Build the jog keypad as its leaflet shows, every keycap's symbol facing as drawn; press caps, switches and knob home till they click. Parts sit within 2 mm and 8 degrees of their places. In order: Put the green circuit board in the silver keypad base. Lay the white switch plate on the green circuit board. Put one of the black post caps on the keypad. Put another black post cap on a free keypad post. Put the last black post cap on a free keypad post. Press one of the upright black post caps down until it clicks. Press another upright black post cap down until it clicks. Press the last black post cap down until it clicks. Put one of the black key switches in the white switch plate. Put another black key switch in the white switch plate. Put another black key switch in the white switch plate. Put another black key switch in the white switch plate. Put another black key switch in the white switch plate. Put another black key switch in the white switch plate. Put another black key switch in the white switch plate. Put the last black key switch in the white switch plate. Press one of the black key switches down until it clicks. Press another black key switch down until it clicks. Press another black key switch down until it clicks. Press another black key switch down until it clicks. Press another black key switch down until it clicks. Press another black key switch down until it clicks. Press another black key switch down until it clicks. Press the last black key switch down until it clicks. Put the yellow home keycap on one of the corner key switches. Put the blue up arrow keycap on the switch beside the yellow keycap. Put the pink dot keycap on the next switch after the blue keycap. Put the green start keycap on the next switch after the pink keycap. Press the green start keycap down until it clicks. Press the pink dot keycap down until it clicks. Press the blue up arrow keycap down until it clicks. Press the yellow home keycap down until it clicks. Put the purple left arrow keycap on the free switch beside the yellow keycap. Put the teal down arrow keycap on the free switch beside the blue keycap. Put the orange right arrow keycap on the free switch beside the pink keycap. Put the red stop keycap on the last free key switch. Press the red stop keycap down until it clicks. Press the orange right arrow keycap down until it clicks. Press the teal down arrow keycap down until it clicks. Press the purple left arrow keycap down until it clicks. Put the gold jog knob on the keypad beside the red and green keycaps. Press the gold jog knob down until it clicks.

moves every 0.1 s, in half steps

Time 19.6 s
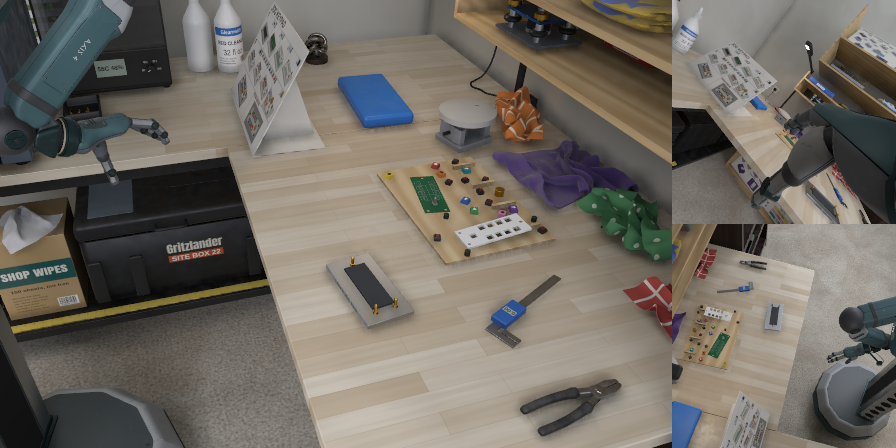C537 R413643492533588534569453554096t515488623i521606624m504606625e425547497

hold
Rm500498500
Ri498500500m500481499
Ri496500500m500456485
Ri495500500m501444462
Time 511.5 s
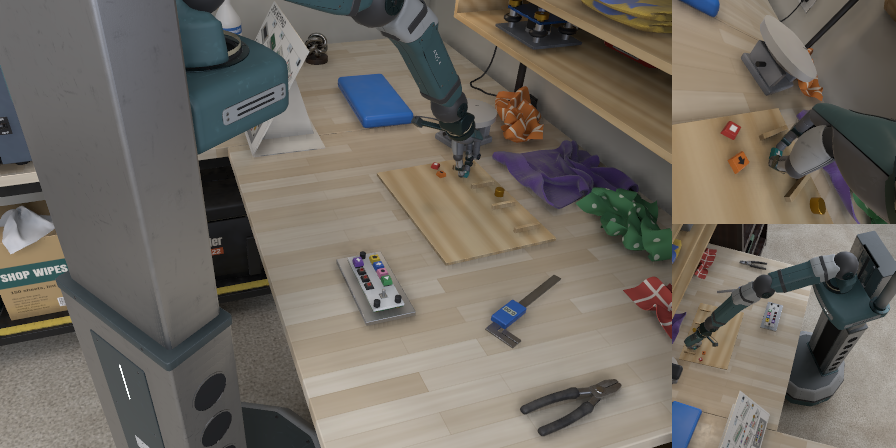C537 R585687556504600497571499571004t515533624i516560626m506544569e520570495

R505502495519536518500
R503502495511522512500
hold
R500502500502502500500
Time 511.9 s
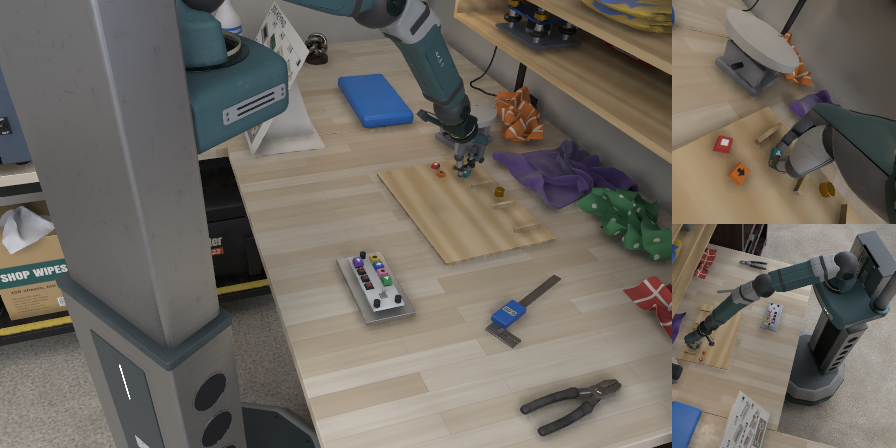C537 R586687555496600506582500557004t515533624i516560626m506544569e521570495

hold
hold
R500500500t501504499i501495498m500500499
R500498500t500501500i500499500
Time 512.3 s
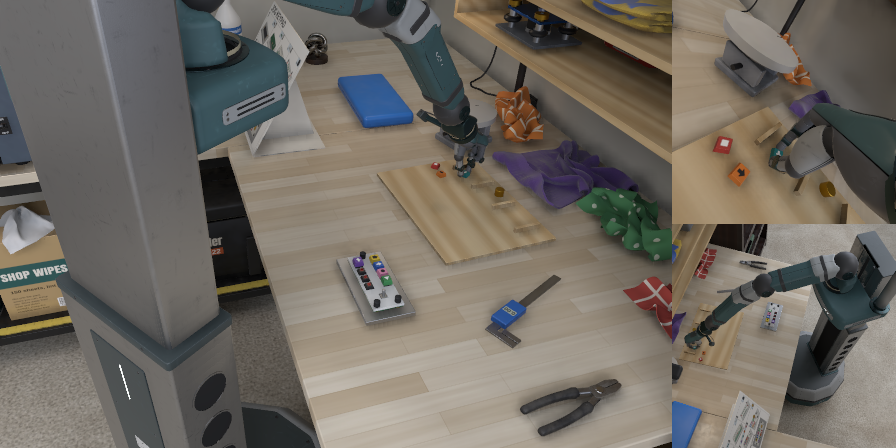C537 R586687555496600506582500557004t515533624i516560626m506544569e521569495

Rt500499500i500501500m500500501
R500498500498498499500t500497500i500504500m500500501
R498500500493488496500t500495500i500505500
R499502502487480491500t500489500i499513499m500500502
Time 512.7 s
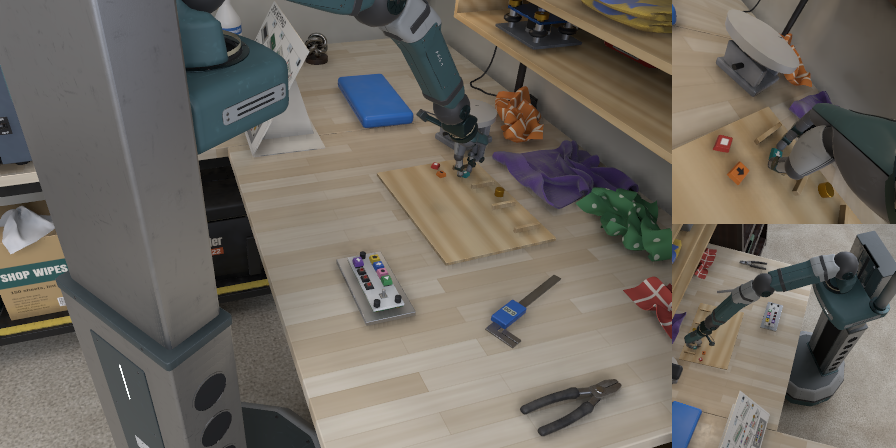C537 R586687555497600504580500560008t515530625i516563626m506544570e521569495

R499502502490482492500t500493500i499509499
Rm500500502
Ri500501500m500500502
Ri500499500m500500502
Rt500507500i500495500m500500502
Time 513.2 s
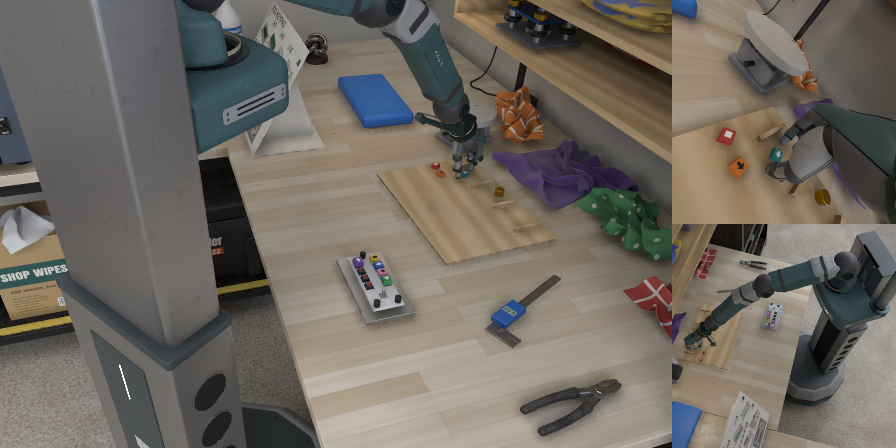C537 R585687555500600500575500566020t515523625i515571626m506544573e521570495

R500502500t500506500
R500504500t500506500i500495500
Rt500505500i500495500
Rt500504500i500495500
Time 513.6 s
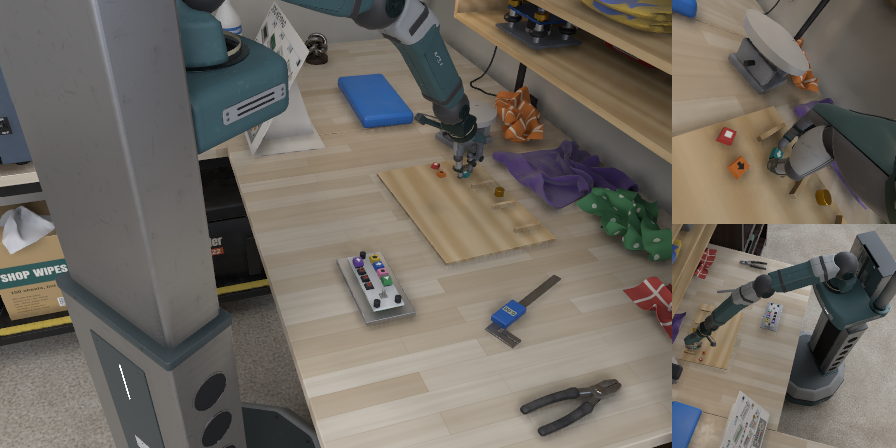C537 R586687556500600500575500566010t515530625i515566626m506544574e521570495

Rt500504500i500495500
Rt500505500i501494500
Rt500505500i501494500
Rt500501499i500498499
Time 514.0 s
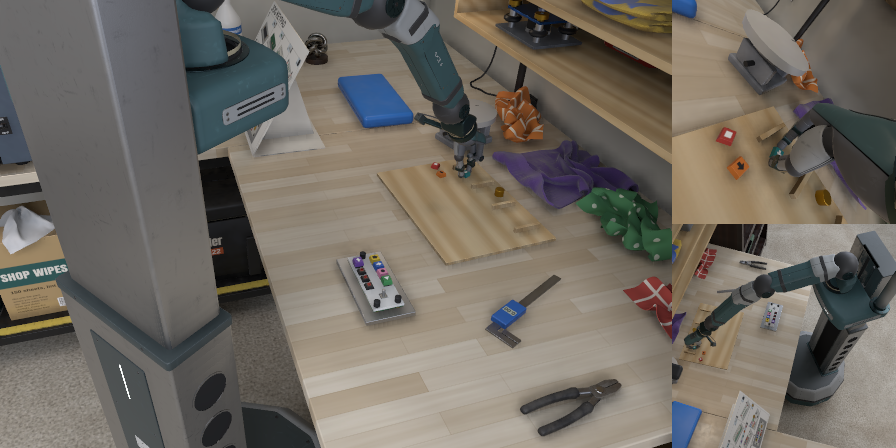C537 R586687556500600500575500566004t515534625i516562626m506544574e521570495

Rt500505498i500495498
Rt501509497i501491497m500500497
R500494500t501511497i502489497
R500486500m500500497
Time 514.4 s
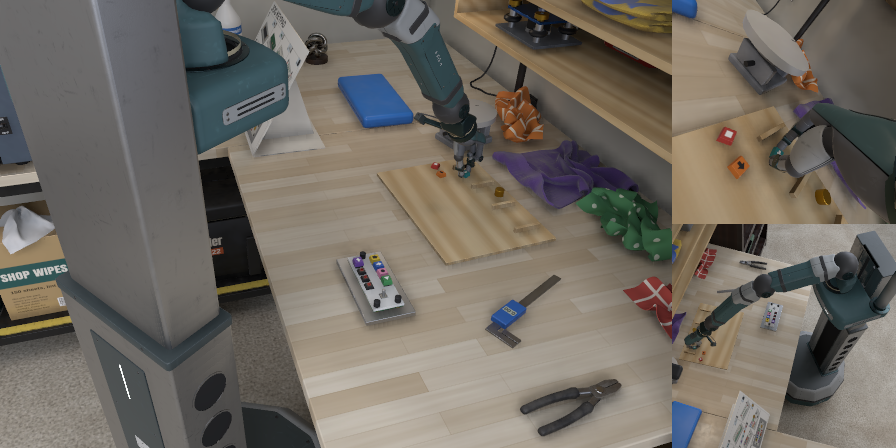C537 R585687555500600500575500566003t515534624i516560625m506544571e521570495

R497468497t501511497m500500497
R488456484m500500497
R471452458500502500500m500500497
R449462428500504500500
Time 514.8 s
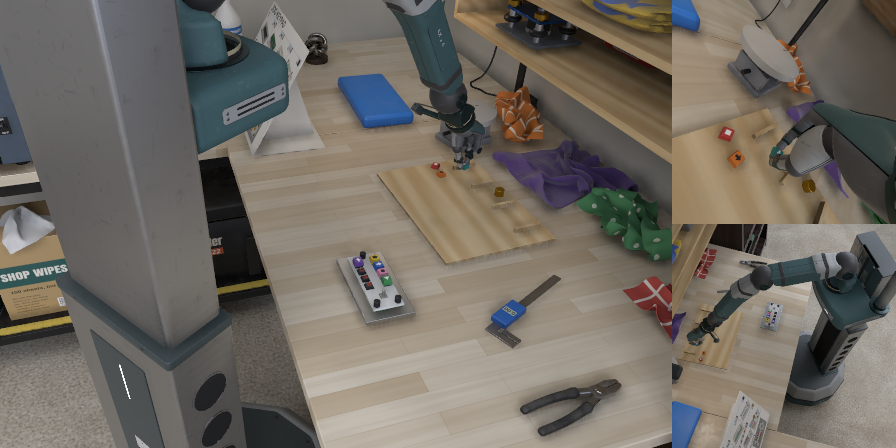C537 R581679550501600500576499565002t515535624i516560626m506544568e523556496

R436476409500506502500m500500497
R431488402499506502500
R430498400499506502500
R432500399498508500500m500500497
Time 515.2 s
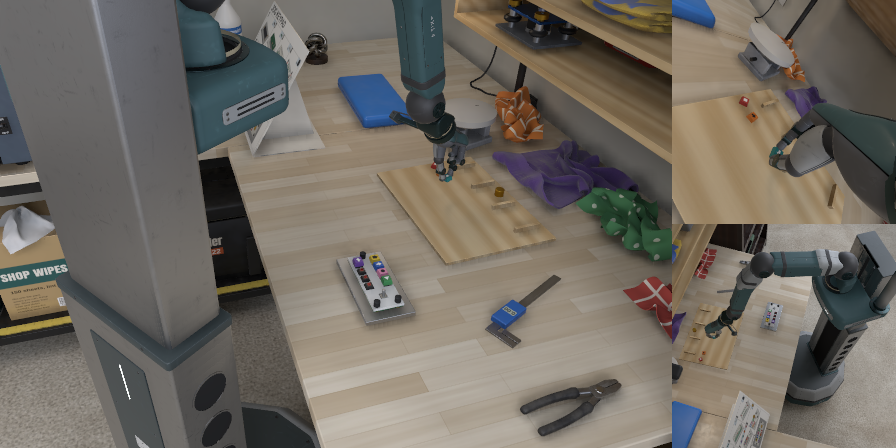C537 R567676530501600500579500562002t515535624i516560626m506544566e525540494

R432500399500508500500
R432500399498508500500
R430500400499510502500
R430500400499510502500
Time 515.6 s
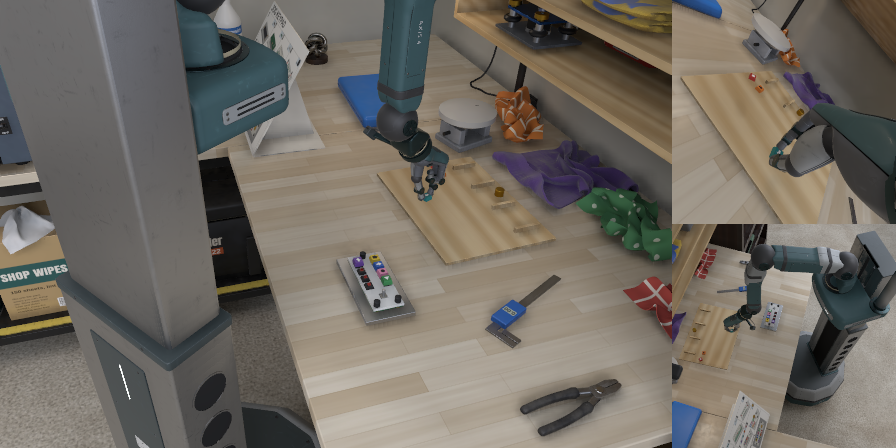C537 R553675510500600500583500556002t515535624i516560626m507544563e528535489

R432500399500512500500
R432502397500512500500
R432502399498514500500
R432500399498516500500
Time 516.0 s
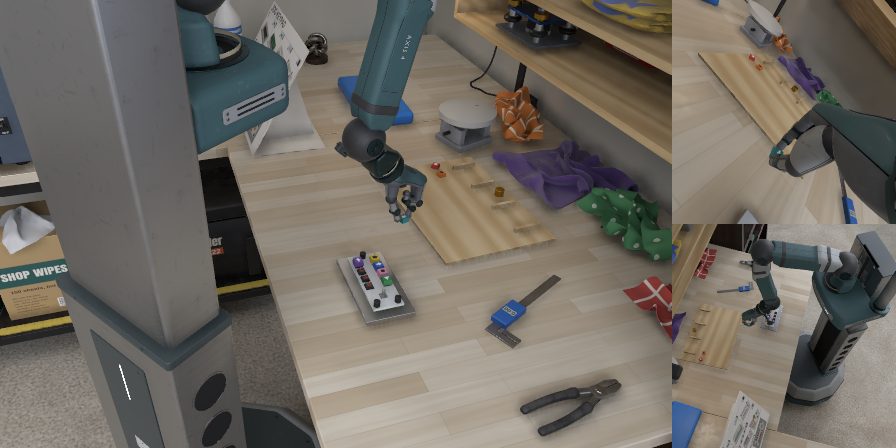C537 R540675492500600500587500550002t515535624i516560626m507544563e532536483

R432500399500518500500
R432502399500520500500
R432502399498522500500
R435506405498524500500
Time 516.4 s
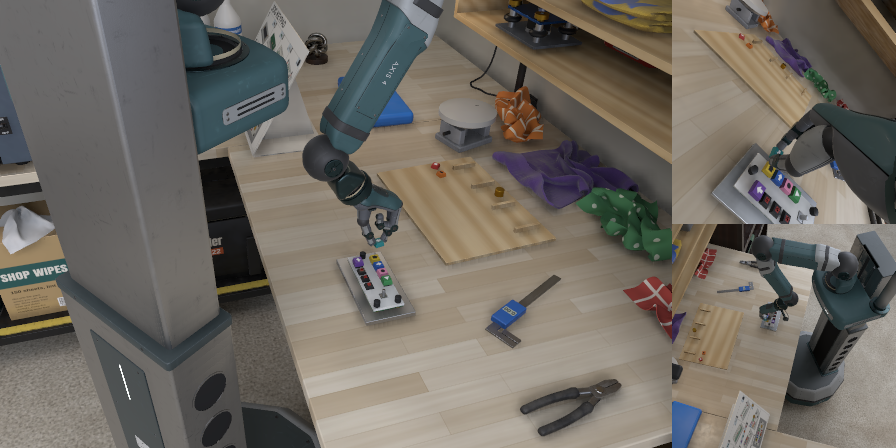C537 R524675470500600500594500535002t515535624i516560626m507544563e537543473

R452514429500520500500
R471522456500514500500
R486520477
R495512489498504500500
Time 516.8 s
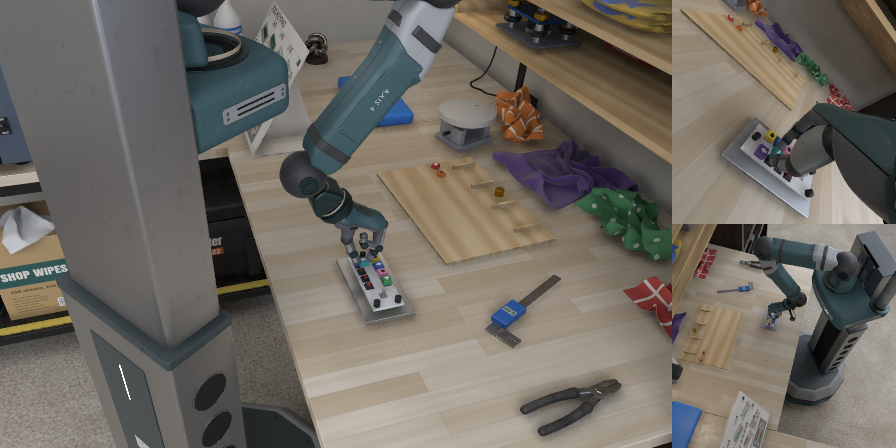C537 R519679462500600500596500527002t515535624i516560626m507544563e540553464

R499504494
hold
hold
hold
R500506500504506501500
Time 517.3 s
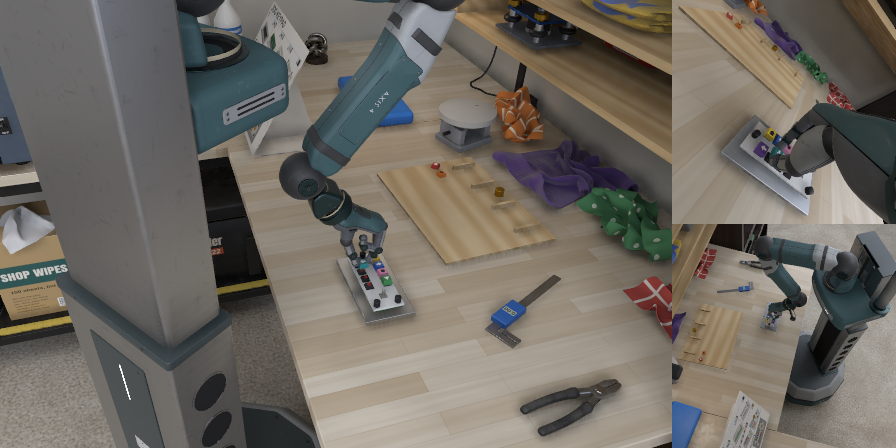C537 R518679461500600500596500527002t515535624i516560626m507544563e540553464

R500510498507512502500
R500512498507510502500
R500510498
R500508500
